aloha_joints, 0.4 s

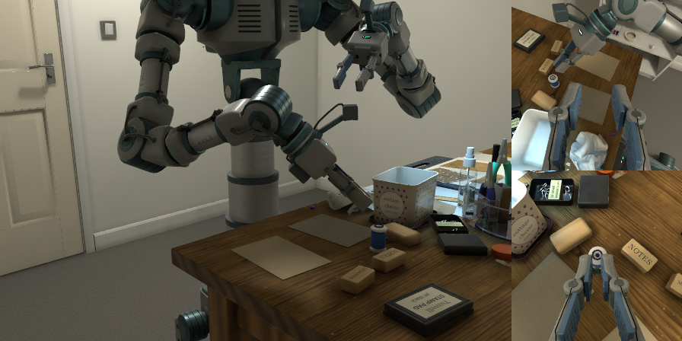R joints 24 23 -21 100 53 -71 150, 547 -113 94, 41 59 -70, 82 -57 -1, 9. L joints 36 30 -38 137 -126 74 13, 395 -9 277, 36 -75 -55, -88 -47 7, 34. Torso joints 375. Camera 1152 -687 358, -83 50 -25, 52 85 -2
[0.634, 0.529, -0.668, 2.390, -2.197, 1.295, 0.221, 0.35, 0.415, 0.398, -0.362, 1.746, 0.926, -1.246, 2.622, 0.09, 0.375]

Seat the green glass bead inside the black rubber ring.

[0.633, 0.530, -0.668, 2.390, -2.196, 1.293, 0.219, 0.35, 0.417, 0.393, -0.380, 1.722, 0.921, -1.218, 2.616, 0.07, 0.375]
